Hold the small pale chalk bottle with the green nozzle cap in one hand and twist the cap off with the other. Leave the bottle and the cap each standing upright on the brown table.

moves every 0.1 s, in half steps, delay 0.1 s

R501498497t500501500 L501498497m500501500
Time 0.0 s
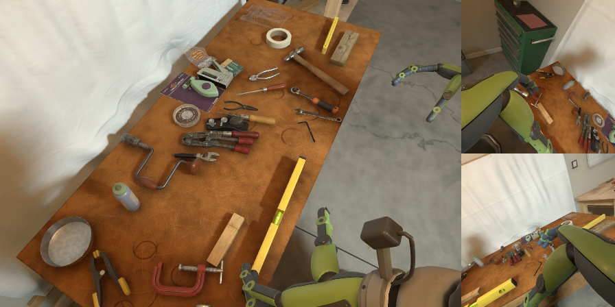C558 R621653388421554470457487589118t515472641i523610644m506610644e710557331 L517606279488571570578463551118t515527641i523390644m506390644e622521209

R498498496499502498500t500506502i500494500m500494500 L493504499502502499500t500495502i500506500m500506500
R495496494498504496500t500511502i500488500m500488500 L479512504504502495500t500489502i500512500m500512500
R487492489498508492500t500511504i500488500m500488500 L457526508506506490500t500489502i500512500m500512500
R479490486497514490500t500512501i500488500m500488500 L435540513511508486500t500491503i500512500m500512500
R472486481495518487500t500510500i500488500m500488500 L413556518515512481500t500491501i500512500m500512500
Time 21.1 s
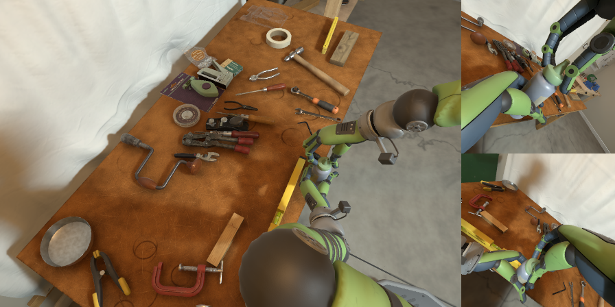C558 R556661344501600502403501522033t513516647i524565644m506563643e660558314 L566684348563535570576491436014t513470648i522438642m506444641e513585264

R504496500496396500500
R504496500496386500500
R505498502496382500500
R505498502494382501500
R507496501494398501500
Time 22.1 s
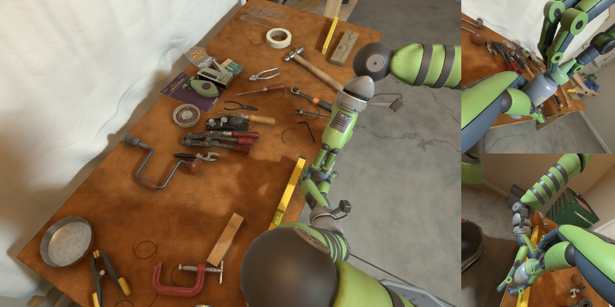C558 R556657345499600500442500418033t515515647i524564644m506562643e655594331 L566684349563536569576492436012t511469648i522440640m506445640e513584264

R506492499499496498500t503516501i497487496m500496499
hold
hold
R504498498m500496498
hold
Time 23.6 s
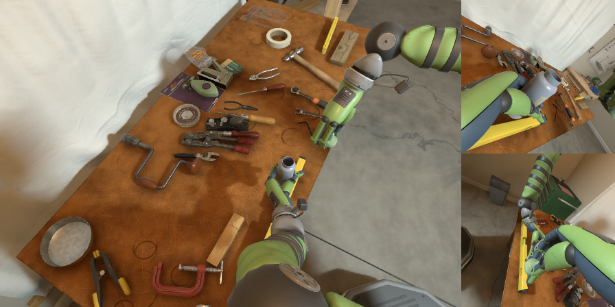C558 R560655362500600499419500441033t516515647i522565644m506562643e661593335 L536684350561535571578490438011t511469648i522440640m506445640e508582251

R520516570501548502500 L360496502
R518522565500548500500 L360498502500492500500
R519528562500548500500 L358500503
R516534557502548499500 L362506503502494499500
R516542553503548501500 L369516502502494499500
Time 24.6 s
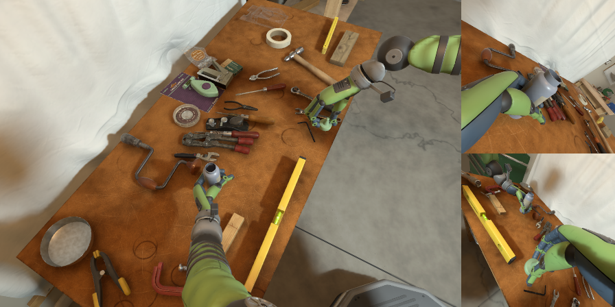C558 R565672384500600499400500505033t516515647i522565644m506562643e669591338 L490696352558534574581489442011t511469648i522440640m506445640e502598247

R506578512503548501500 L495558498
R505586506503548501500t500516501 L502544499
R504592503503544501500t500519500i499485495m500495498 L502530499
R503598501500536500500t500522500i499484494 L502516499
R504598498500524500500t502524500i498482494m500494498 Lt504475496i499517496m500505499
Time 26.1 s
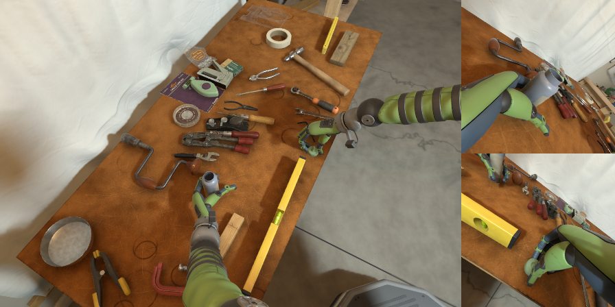C558 R565711386500600500409500541033t515515647i523564644m506562644e658603335 L489705352558534574581489442068t515499645i523413643m506420643e501607248

Rt503521500i498484494m500494497 Lt500509498i500494501
Rt503524500i497482493m500493497 Li500501500
Rt501512501i499491497m500497499 L499496498i500504500
Rt500500501i500500501m500500501 L495494496
R504496498t500499500i500501500m500501500 L486490491
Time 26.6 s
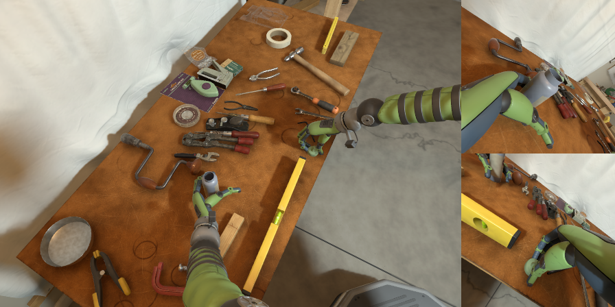C558 R565711386500600500409500541034t515514647i524565644m506562644e657603335 L488705352558534574581488442084t515508643i523409643m506410643e501607248

Rt500499500i500502500m500502500 L478486484
R504492498t500498500i500502500m500503500 L467480479
R502486499t500498500i500503500m500503500 L456474471
R501476497t500491499i500510499m500511500 L444468466
R501466497t500492499i500508499 L434464460
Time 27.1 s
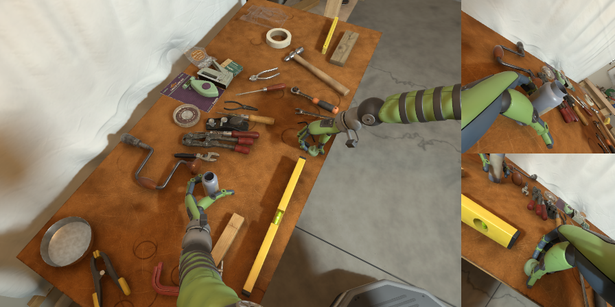C558 R565709386500600500409500541044t515510647i523570644m506568644e658602335 L481702347558534574581489442084t515508643i523409643m506410643e501605245

R501454497t500496499 L428462456
R502442499 L422458453
R505428497 L424460453
R509416491 L434464460
R517410485 L456474471
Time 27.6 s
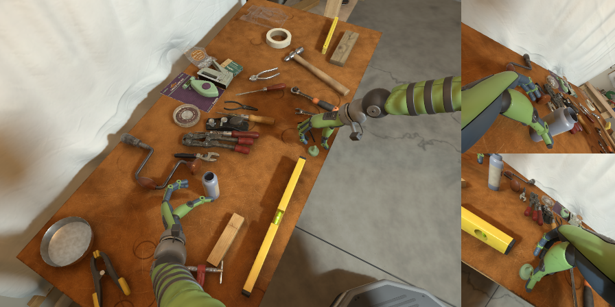C558 R566698386500600500409500541055t515506646i524576644m506575644e660593334 L466694339558534574581489442084t515508643i523409643m506410643e500602242

R525412478 L476484483
R529424474
R527440475
R521460480
R514478488
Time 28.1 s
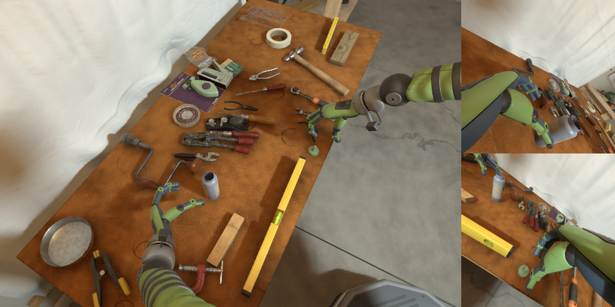C558 R570684381500600500409500541054t515506646i524576644m506575644e665578331 L463693337558534574581488442084t515508643i523409643m506410643e500602241

hold
hold
hold
hold
hold
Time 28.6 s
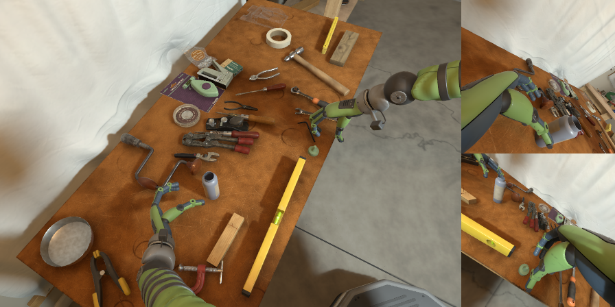C558 R571683381500600500409500541054t515506646i524576644m506575644e665577331 L463693337558534574581488442084t515508643i523409643m506410643e500602241

hold
hold
hold
hold
hold
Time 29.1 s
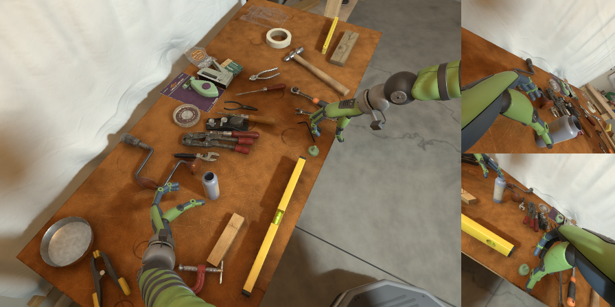C558 R571683381500600500409500541054t515506646i524576644m506575644e665577331 L463693337558534574581488442084t515508643i523409643m506410643e500602241

done
